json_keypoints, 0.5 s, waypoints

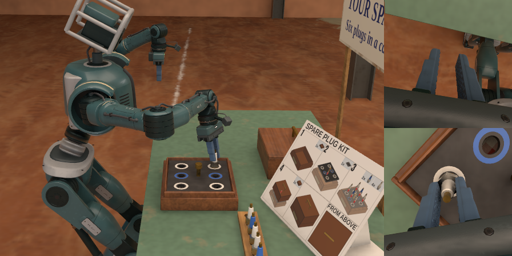R 455 -200 93, 18 -11 -98, -50 -87 0, 20. L 233 391 210, 0 0 -100, 1 -100 0, 22. Base. Camera 347 -1848 841, 2 93 -36, 100 -1 1
{"right": {"points": [433.2, -186.5, 209.9, 465.5, -182.5, 92.6, 445.3, -217.3, 92.8]}, "left": {"points": [233.9, 390.3, 329.8, 233.6, 369.9, 209.7, 233.3, 411.9, 209.9]}, "base": [0.0, 0.0, 0.000]}

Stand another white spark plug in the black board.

{"right": {"points": [433.3, -186.4, 214.0, 467.9, -177.6, 96.6, 442.4, -221.8, 96.8]}, "left": {"points": [234.0, 390.3, 330.2, 233.7, 369.9, 210.1, 233.4, 411.9, 210.3]}, "base": [-0.1, 0.0, 0.000]}
